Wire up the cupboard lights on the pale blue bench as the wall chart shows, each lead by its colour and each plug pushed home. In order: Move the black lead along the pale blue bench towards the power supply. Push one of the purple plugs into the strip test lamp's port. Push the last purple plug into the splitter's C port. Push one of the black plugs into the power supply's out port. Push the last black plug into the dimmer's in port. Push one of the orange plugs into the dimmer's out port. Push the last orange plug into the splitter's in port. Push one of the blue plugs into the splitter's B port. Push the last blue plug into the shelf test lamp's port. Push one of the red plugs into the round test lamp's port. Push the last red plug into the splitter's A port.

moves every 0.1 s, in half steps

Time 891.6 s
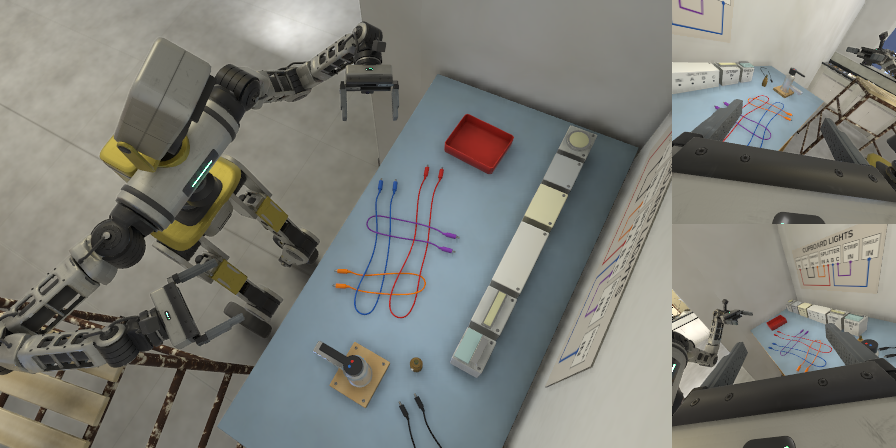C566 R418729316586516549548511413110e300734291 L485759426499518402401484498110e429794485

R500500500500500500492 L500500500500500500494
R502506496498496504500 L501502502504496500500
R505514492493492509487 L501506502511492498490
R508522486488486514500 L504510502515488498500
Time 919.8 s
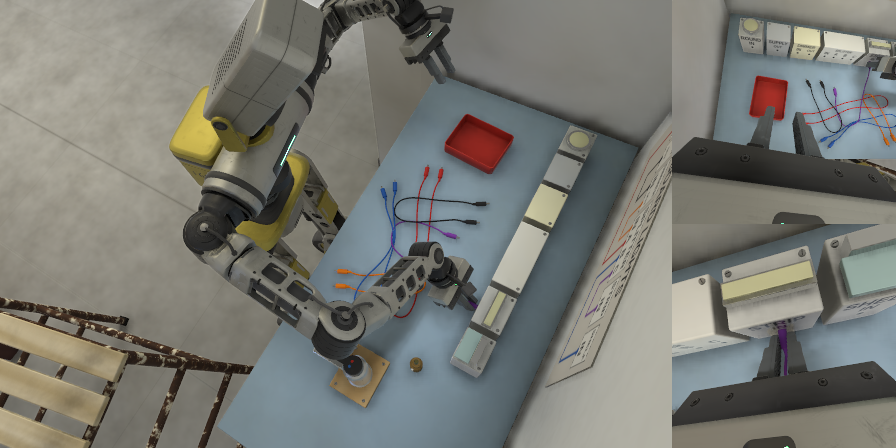C566 R539812324549582470448500415010e469732295 L532752446547579460436500423027e465755506

hold
R497502502501500502500
Re500496500
hold
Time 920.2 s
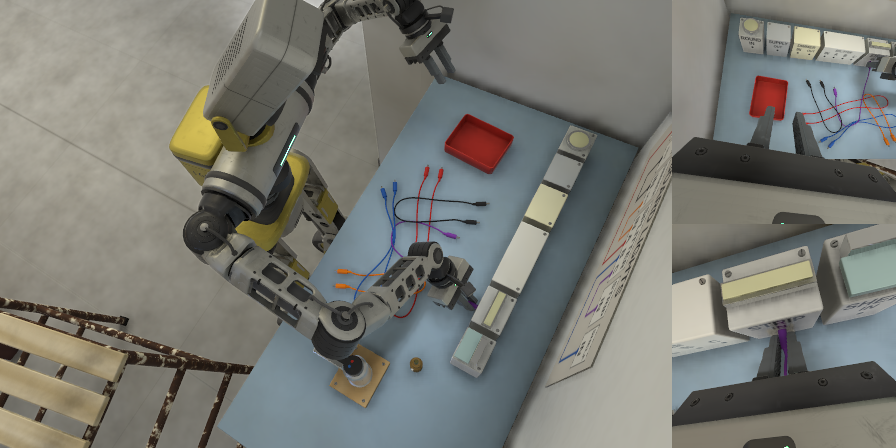C566 R539812324550581470448500415010e469732295 L532752446547579460436500423027e465755506

hold
R497502502501500502517
hold
hold
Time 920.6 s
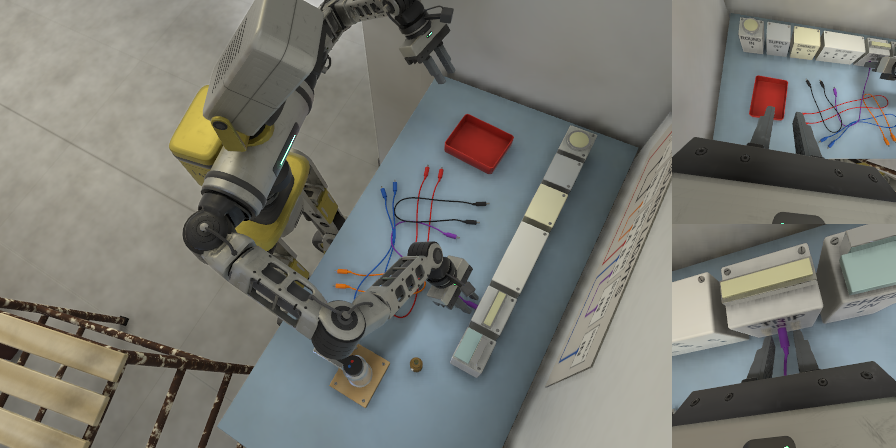C566 R539812324549582470448500415027e469732295 L532752446547579460436500423027e465755506

hold
R498498501
R493488504
R487476510
R484460524500498500500
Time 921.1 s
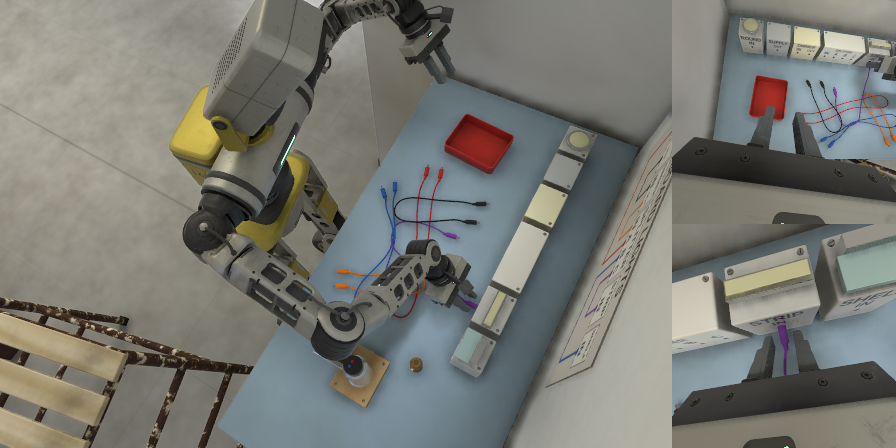C566 R538810325549582470448500415027e469730294 L532752446547579460436500423027e465755506

R480452542500496500500e505468501
R481466567500494500500e517482520
R484490586500492500500e529496541
R485504597501490502500e533508552
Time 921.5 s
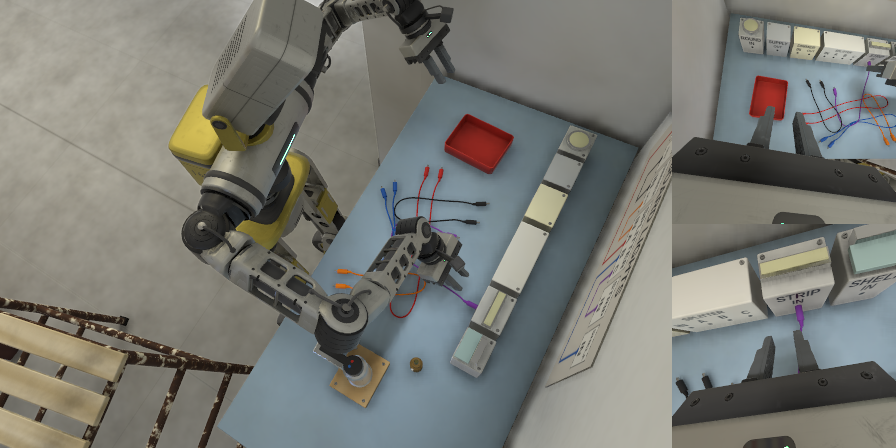C566 R534803339550582473452500412027e472726298 L532752446547579460436500423027e465754506

R487504596501490502500
R486504599500490500500
R487504596500490500500
R488508593500490500500
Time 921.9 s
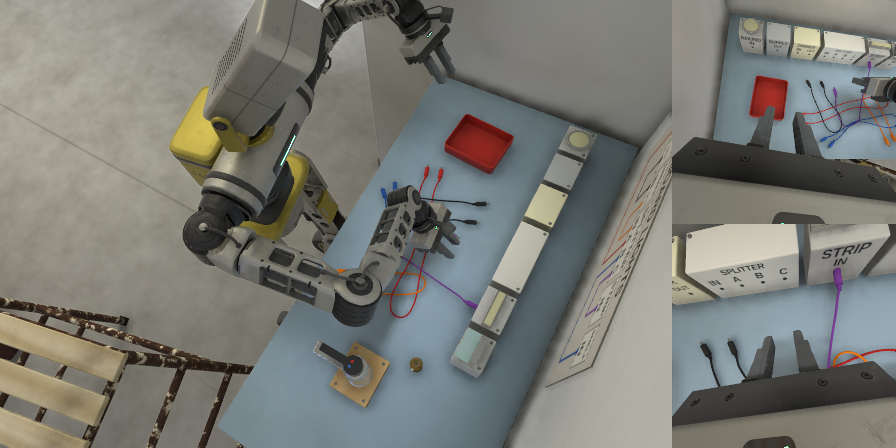C566 R531804359552582476458500409027e479730311 L532752446547579460436500423027e465755506

R489512583500492500500
R492516561500494500500
R494516534
R498510513
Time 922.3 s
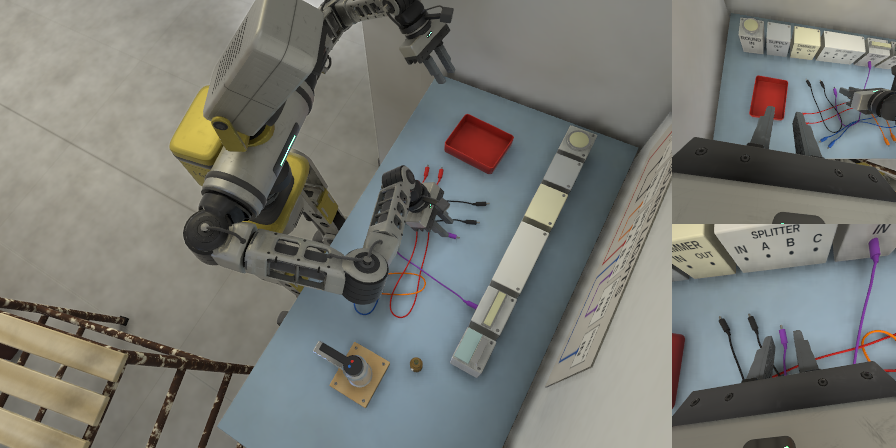C566 R529807372553582478462500407027e481734320 L532752446547579460436500423027e465755506

R498504504
hold
hold
R506516499500498500500
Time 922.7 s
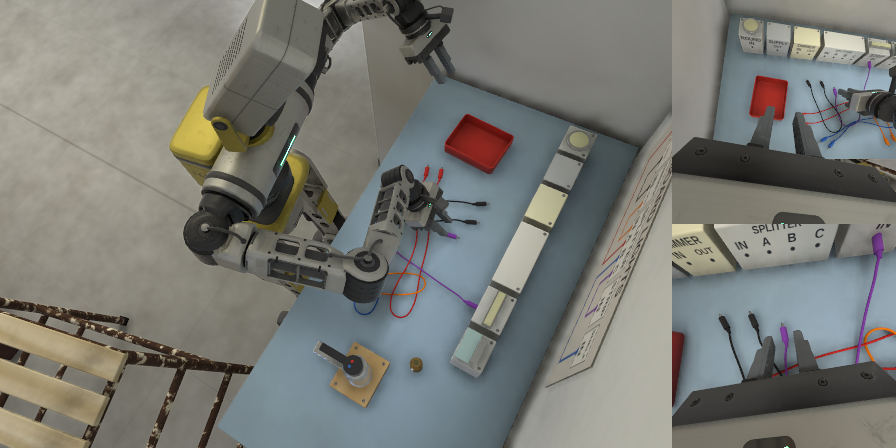C566 R528808373553582479462500407027e481734321 L532752446547579460436500423027e465755506

R511532498500498500497e499508505
R514544496
R514546496500498500500
R508540498
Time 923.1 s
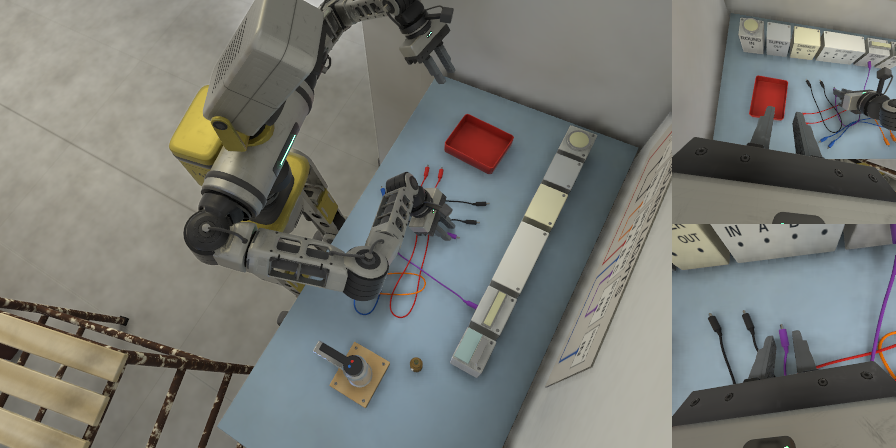C566 R531816372553582479463500407024e481738323 L532752446547579460436500423027e465755506

R504526500
R502514499
hold
R500500500
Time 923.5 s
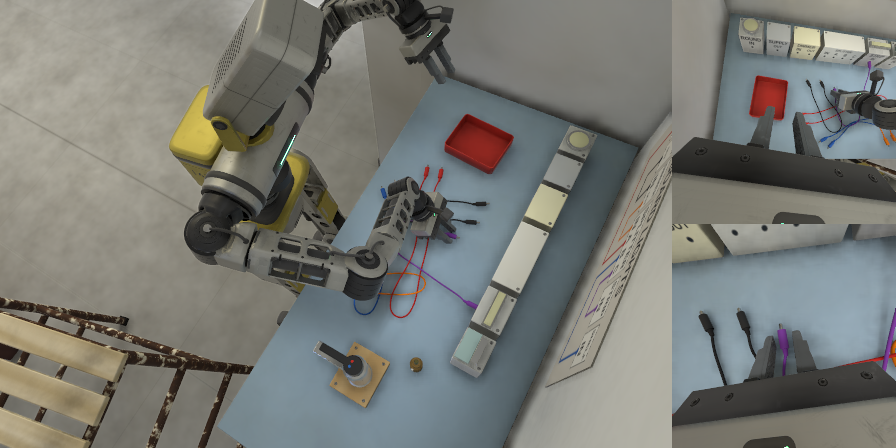C566 R532820372553582479464500407025e480740324 L532752446547579460436500423027e465755506

R500500500500500500496
hold
R500500500500500500480
hold
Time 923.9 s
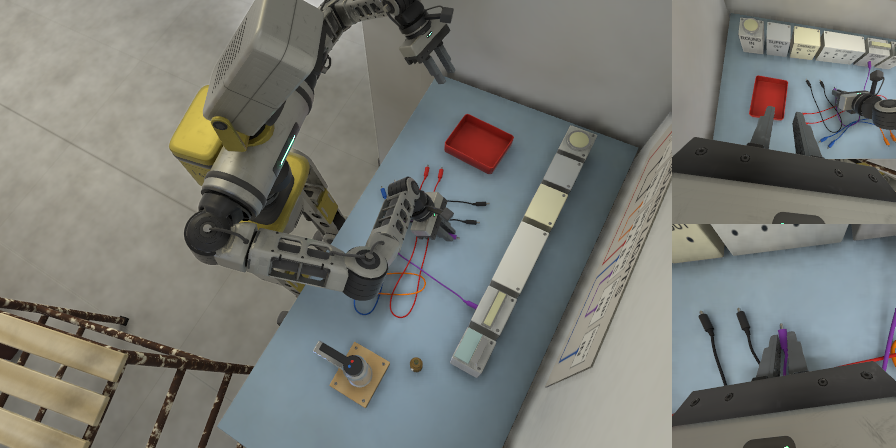C566 R532820372553582479464500407011e480740324 L532752446547579460436500423027e465755506

hold
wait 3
R503492494500502500500
R506480483500504500500
R514466464500506500500
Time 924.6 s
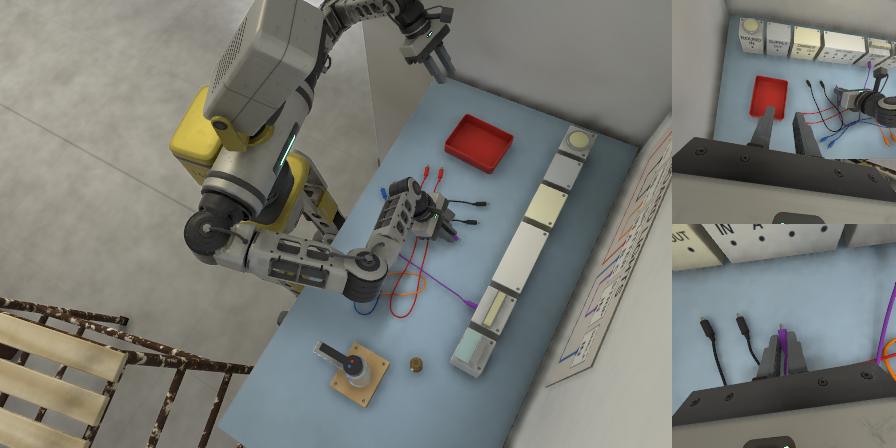C566 R533817370553582479462500407011e480739322 L532752446547579460436500423027e465755506

R520456447500510500500
R527456431500514500500
R530464424500516500500
R535480429500514500500
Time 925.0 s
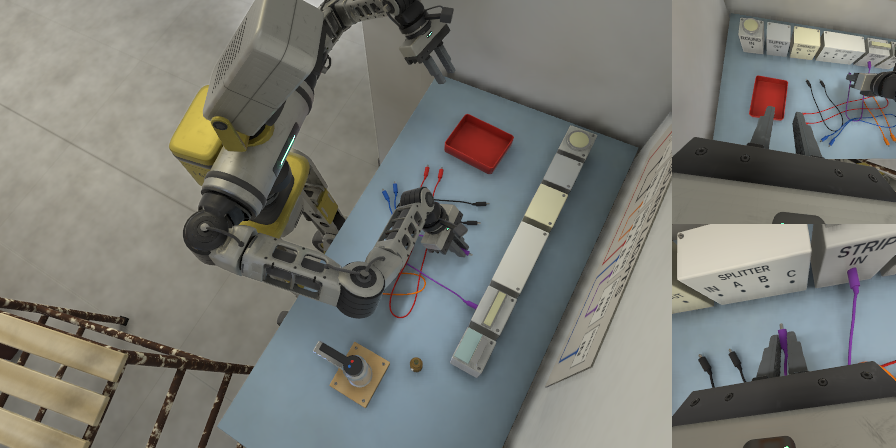C566 R538809355550582474453500412011e479733314 L532752446547579460436500423027e465755506

R537496436500514500500
R531508454
R520510472500504500500e498502497
R509506488499502498500e501498502
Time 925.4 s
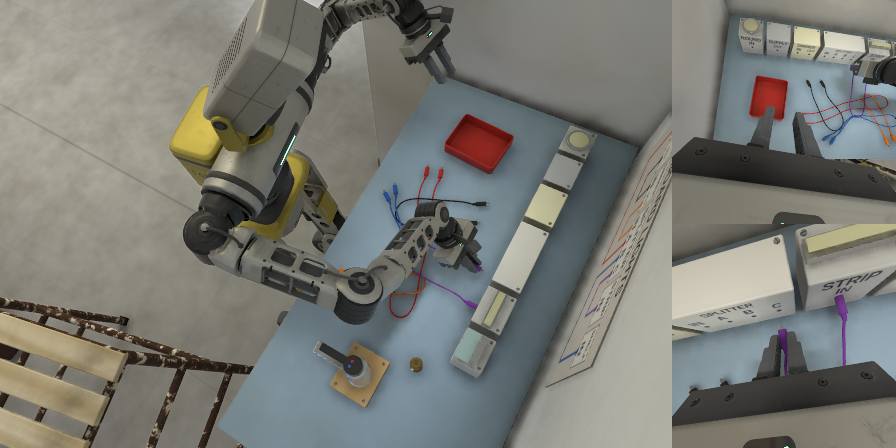C566 R544810347549582471449500414011e478733311 L532752446547579460436500423027e465755506

hold
R501500502
hold
R502502499
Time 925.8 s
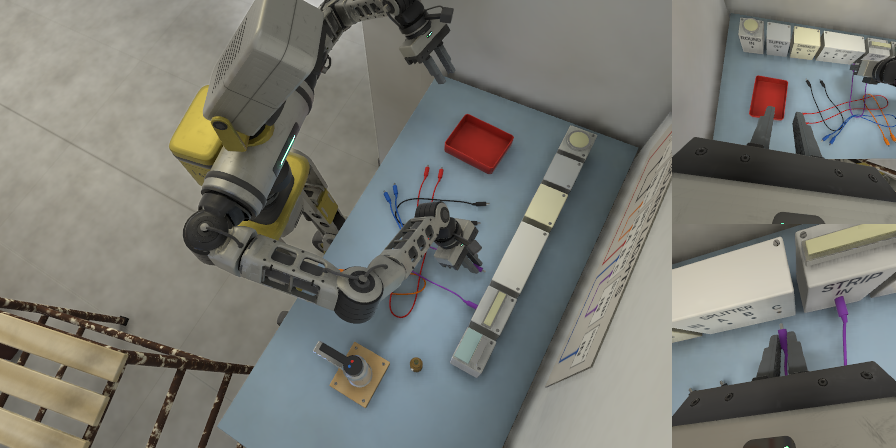C566 R544810347549582470448500414011e478733311 L532752446547579460436500423027e465755506

R507508496501500502500
R514514492
R520512491
R519506489
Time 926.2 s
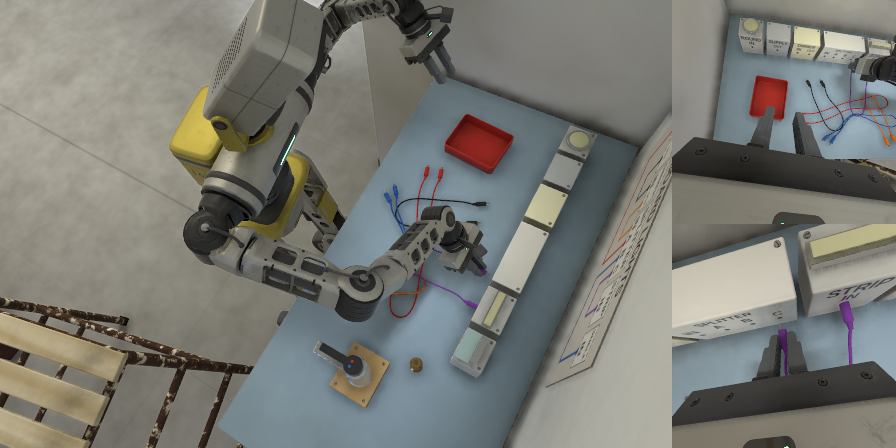C566 R548812345548582471448500414011e478734312 L532752446547579460436500423027e465755506

R519502489
R517500490
R517498490499500498500
R522494487498500497500
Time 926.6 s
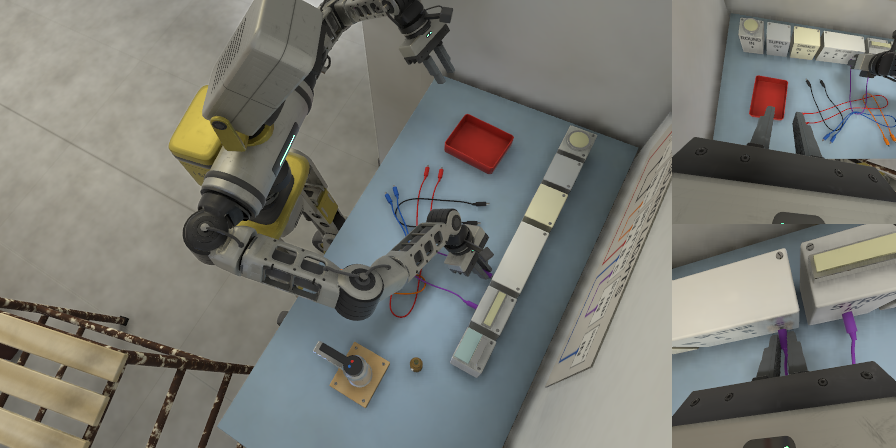C566 R550812343548583471448500415011e478735313 L532752446547579460436500423027e465755506

R524494486497500495500
R524492486
R524490486498500492500
hold
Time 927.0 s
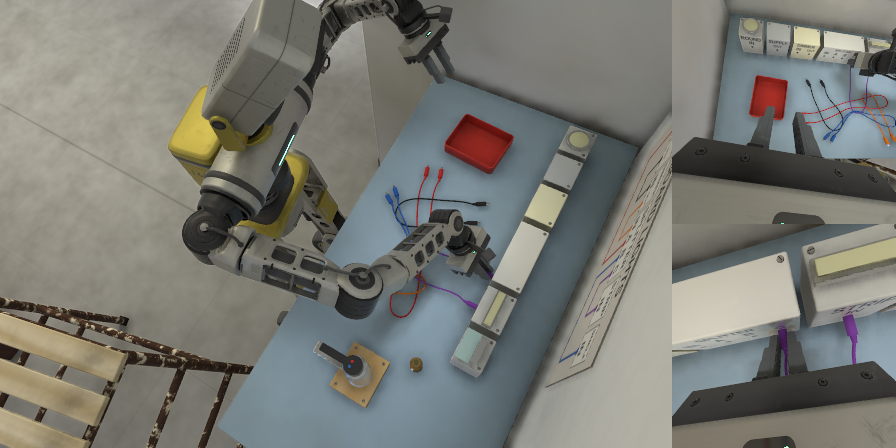C566 R551812343548583471448500415011e479735313 L531752446548579460436500423027e465755506

R517494490499500494500
R510496494
R503498498498500497500
R498500501499500498500
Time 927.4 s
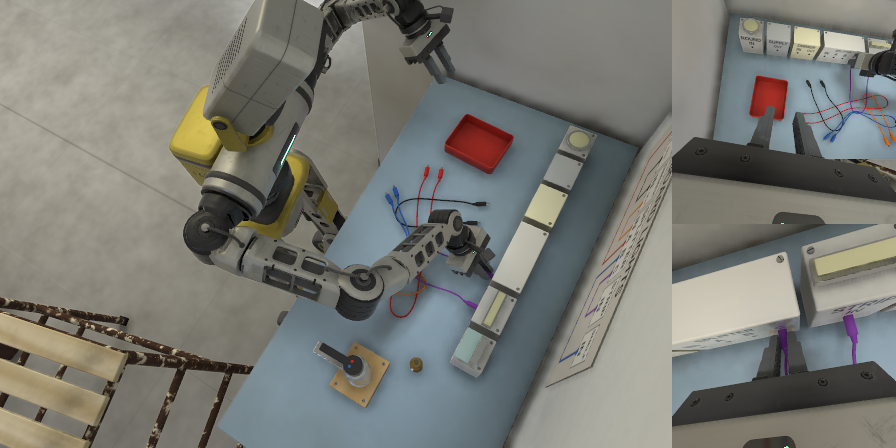C566 R551812343548582471448500415011e479735313 L532752446547579460436500423027e465755506

R497502502500500500500
hold
hold
R497502502501500502516
hold
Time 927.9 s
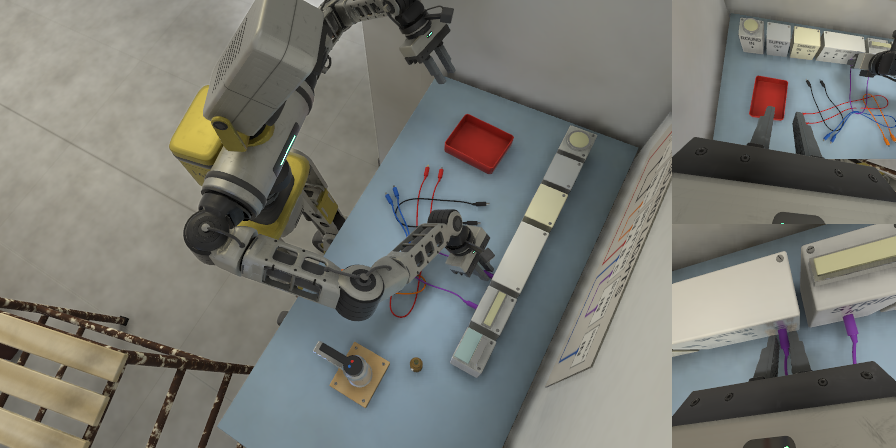C566 R550812343548583471448500415027e478735313 L532752446547579460436500423027e465755506

hold
R500500500500500500500
Le504508495
Le511520487
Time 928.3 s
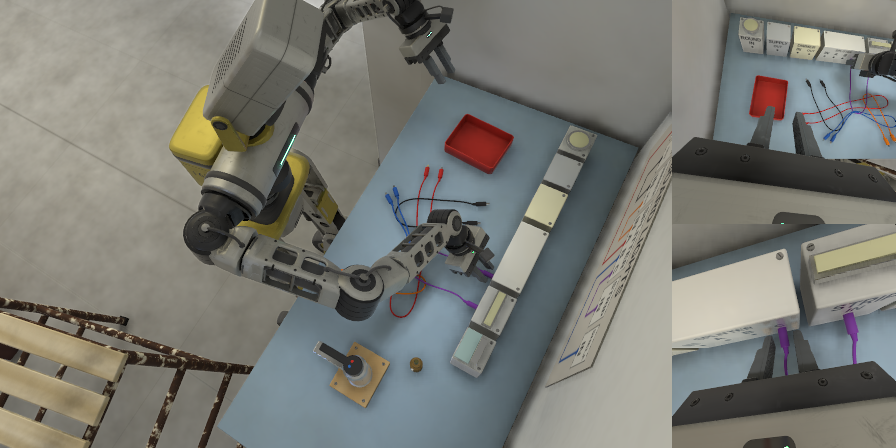C566 R550812343548583471448500415027e478735313 L532752446547579460436500423027e465755506

Le517530478
Le520534474
Le520534472
R498496501 L501498497e520522479
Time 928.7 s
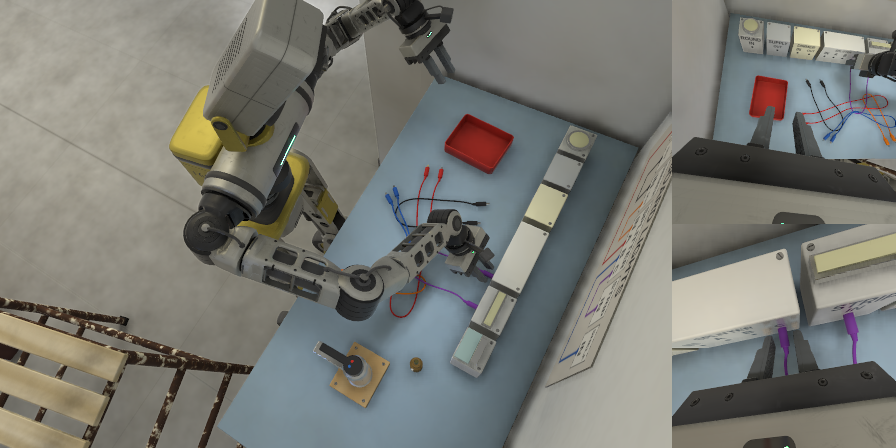C566 R550812343548583471448500415027e478735313 L532752446547579460436500423027e469762501

R491484505 L505488488e521492499
R481470504 L509482472e527466514
R468450493500498500500 L518488443
R457442479501494502500 L524502423
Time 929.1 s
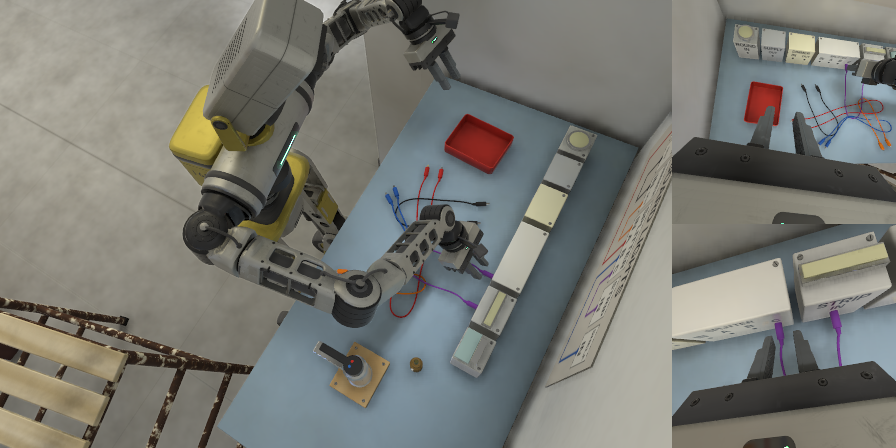C566 R545804343549583471449500414027e478731309 L535750437547579461436500423027e476756502

R451446464501492502500e474448436 L527522419500498500500
R449454453502492503500 L524536423
R451460452502492503500 L521540434498494501500e543460493
R455464455502492503500 L521536441499488498500e547496470
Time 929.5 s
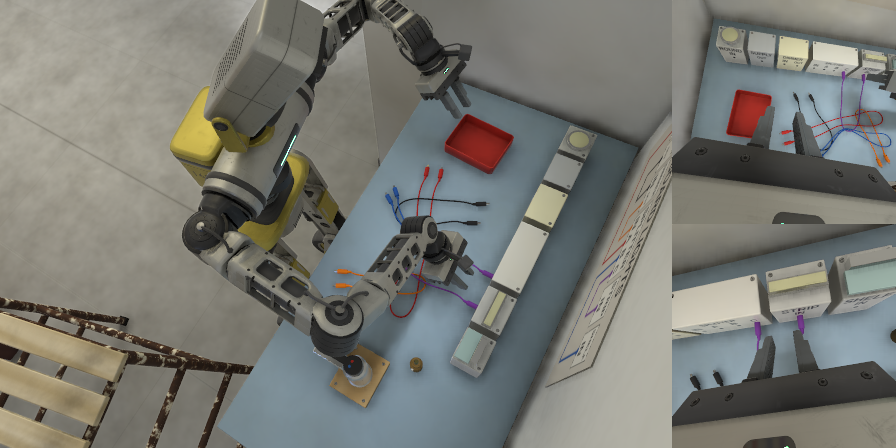C566 R535795333549584476455501411027e470721294 L540757422548579463439500421027e486743504

R454468457499492503500 L519536442499486498500
R450464451500490504500 L520544439500484500500
R443454443502488503500 L522554436499480503500
R438450439502488503500 L519562442501476502500
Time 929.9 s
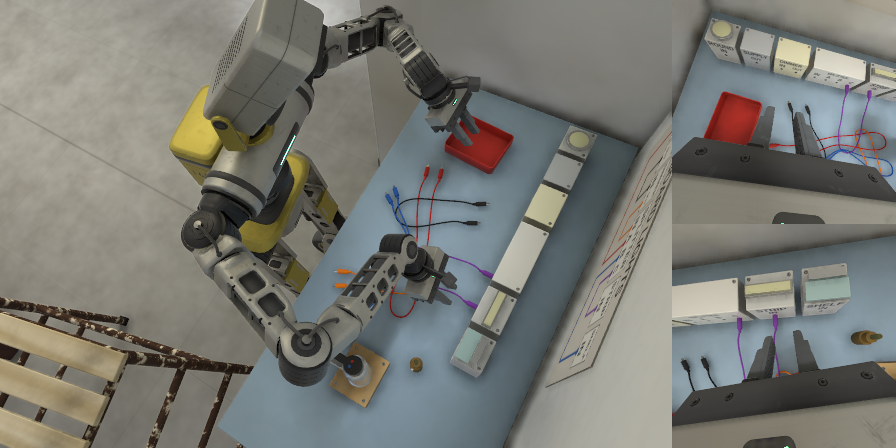C566 R525787324549585479461500408027e458714282 L544766411552579468448500415027e497754491

R437450440500488504500 L515566454501476502500
R437450440500488504500 L511568468501476502500
R437450440500488504500 L509568476501476502500
R436452438502490503500e390480463 L509568476501476502500
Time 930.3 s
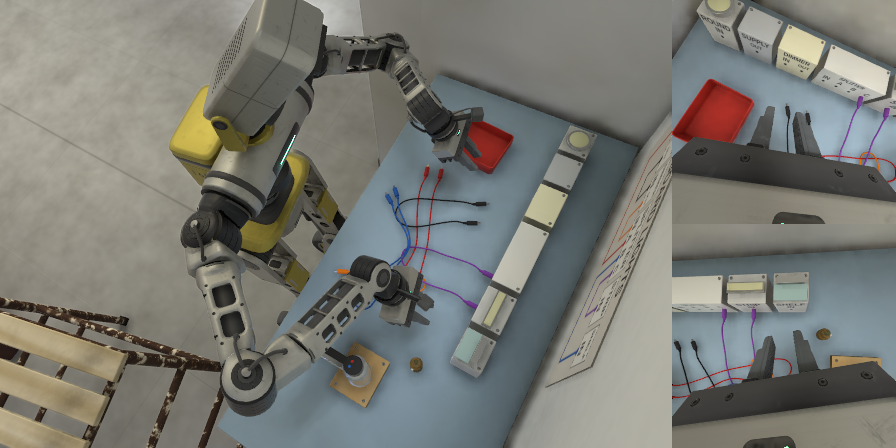C566 R512777311548586484469500405027e437709270 L547780403555580479464500407027e499764479

R436452438502490503500 L509570476501476502500
R436450438500488504500 L507570477501478502500e499526466
R437450440500488504500 L507568477501478502500e510510473
R438450439500488504500 L510566478500476500500e517500474
